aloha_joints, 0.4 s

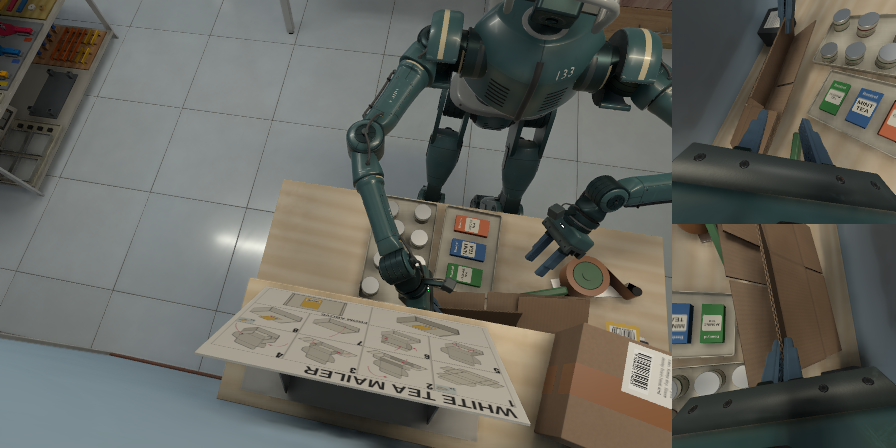R joints 88 27 -89 53 -66 66 -80, 652 -124 163, 19 53 -83, 95 11 28, 3. L joints 91 47 -88 119 -121 56 -1, 513 78 216, 61 -41 -68, -79 -26 -55, 44. Torso joints 350. Base. Camera 869 -247 1228, -34 -14 -93, -20 98 -7
[1.586, 0.824, -1.543, 2.081, -2.116, 0.979, -0.019, 0.40, 1.544, 0.465, -1.552, 0.927, -1.149, 1.147, -1.399, 0.02, 0.350, 0.000, 0.000, 0.000]

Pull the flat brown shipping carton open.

[1.581, 0.831, -1.566, 2.176, -2.273, 0.977, -0.081, 0.36, 1.636, 0.423, -1.558, 0.883, -1.059, 1.442, -1.245, 0.01, 0.350, 0.000, 0.000, 0.000]
